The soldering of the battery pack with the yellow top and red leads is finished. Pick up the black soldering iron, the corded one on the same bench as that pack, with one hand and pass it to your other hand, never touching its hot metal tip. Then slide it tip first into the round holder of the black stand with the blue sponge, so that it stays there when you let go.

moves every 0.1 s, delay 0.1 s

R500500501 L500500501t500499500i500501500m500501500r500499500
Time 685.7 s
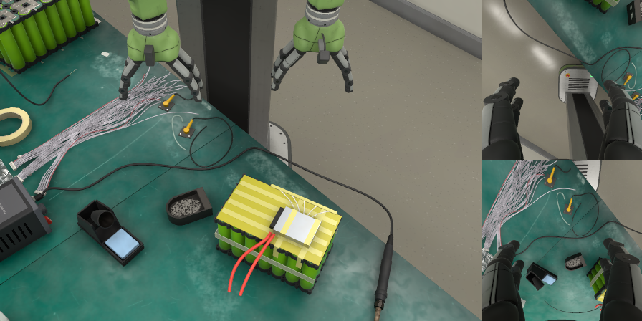C551 R462670429500600500600500496126t518426647i518574647m482574647r482426647e443635498 L537670435500600500400500504126t518574647i518426647m482426647r482574647e541634507

R502498500498499501500t500506500i500494500m500494500r500506500 L502500495t500494500i500506500m500506500r500494500
R505496498496498502500t500512500i500489500m500489500r500511500 L505499487499501500500t500488500i500512500m500512500r500488500
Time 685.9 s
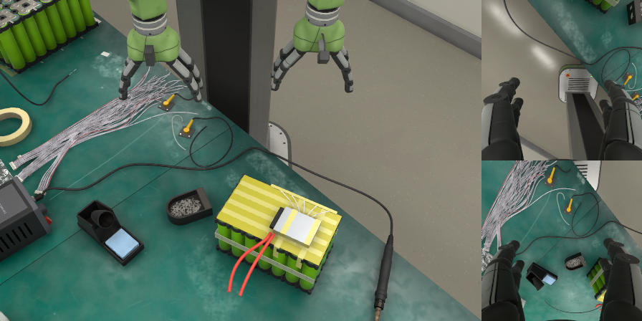C551 R462669429499600499600501496126t518428647i518572647m482572647r482428647e443635499 L538670435500600500400500505126t518572647i518428647m482428647r482572647e541634506

R508494495493497504500t500511500i500489500m500489500r500511500 L508499478498502500500t500489500i500512500m500512500r500488500
R510493492490495506500t500509499i500490499m500490499r500511499 L511500470497503500500t500491500i500511500m500511500r500489500
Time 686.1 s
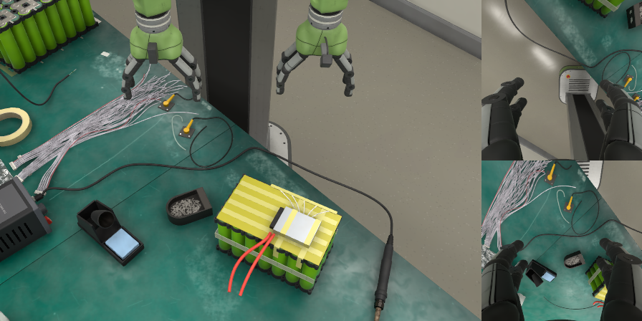C551 R464668428497600494600503498111t518437647i518564647m482564647r482436647e444636498 L539670430500600499400500506110t518563647i518437647m482437647r482563647e541635502

R512492491488494507500t500506500i500489500m500489500r500511500 L514500462497504501500t500494500i500511500m500511500r500489500
R514491490487494507500t500505500i500489500m500489500r500511500 L516499458497504501500t500495500i500511500m500511500r500489500
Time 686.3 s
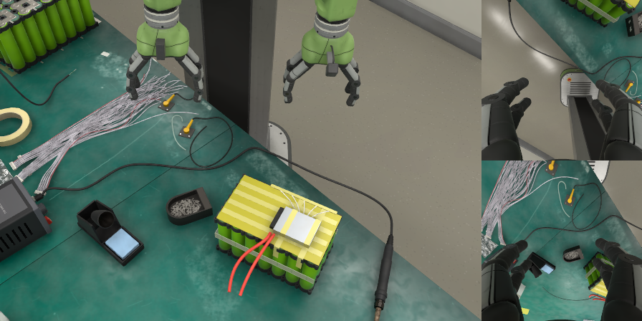C551 R466667425492599485600509502101t518441647i518558647m482558647r482443647e444638498 L542670422499600497400499509100t518559647i518443647m482443647r482557647e541636495

R515490490486493507500t500506500i500488500m500488500r500512500 L517499456496504500500t500495500i500511500m500511500r500489500
R515490490486493508500t500507500i500489500m500489500r500511500 L517500455496504500500t500493500i500511500m500511500r500489500
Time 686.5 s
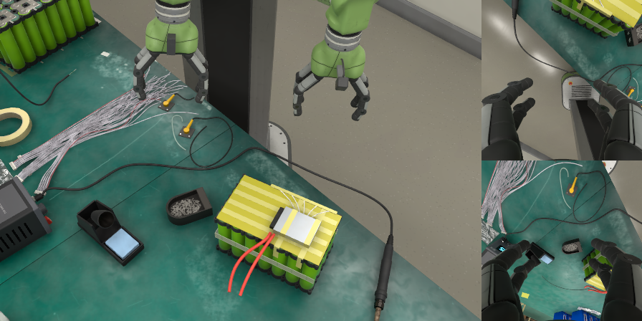C551 R469664423487596475599515506090t518444647i518551647m482551647r482450647e445641498 L545670412499600496401499512090t518556647i518450647m482450647r482550647e541636486

R515490491485493508500t500508500i500489500m500489500r500511500e502504499 L516500455496504500500t500492500i500511500m500511500r500489500e507501461
R514490491485493508500t500508500i500488500m500488500r500512500 L517500455495504500500t500491500i500512500m500512500r500488500e508497464
